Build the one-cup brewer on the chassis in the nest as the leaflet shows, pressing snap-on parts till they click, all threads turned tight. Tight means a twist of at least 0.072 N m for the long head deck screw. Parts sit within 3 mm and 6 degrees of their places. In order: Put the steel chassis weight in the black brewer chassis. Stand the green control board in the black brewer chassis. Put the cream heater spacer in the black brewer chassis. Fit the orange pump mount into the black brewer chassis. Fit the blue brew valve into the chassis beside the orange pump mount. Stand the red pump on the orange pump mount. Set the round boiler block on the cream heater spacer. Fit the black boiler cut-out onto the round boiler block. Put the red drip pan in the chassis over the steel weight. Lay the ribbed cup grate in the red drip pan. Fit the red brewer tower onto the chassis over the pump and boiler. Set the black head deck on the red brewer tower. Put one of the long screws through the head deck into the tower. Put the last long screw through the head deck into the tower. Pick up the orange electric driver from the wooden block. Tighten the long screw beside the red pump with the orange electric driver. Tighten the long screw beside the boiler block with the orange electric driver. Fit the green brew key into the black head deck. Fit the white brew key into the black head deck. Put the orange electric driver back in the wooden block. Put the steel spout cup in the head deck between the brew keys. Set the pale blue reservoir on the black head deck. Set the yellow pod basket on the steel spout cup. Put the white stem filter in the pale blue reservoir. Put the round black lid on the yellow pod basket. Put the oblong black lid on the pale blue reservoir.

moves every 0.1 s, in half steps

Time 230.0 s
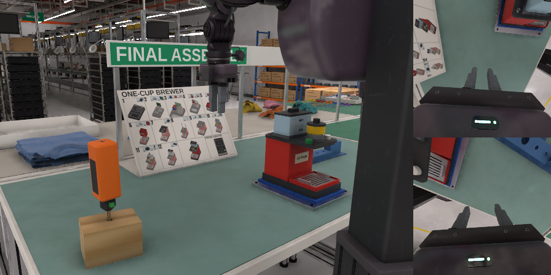C513 R620539502500600500538500593058e679438471 L509528485500600500561500421024e455431443

L499500497
L499500497
hold
hold
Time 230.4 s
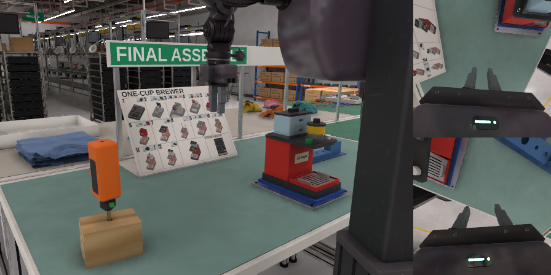C513 R620539502500600500538500593058e679438471 L509529485500600500561500421024e455431442

hold
hold
hold
hold
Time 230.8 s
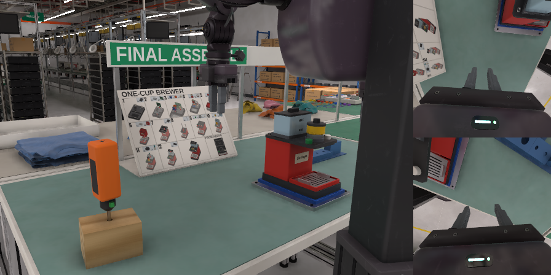C513 R620539502500600500538500593058e679438471 L509529485500600500561500421024e455431442

done
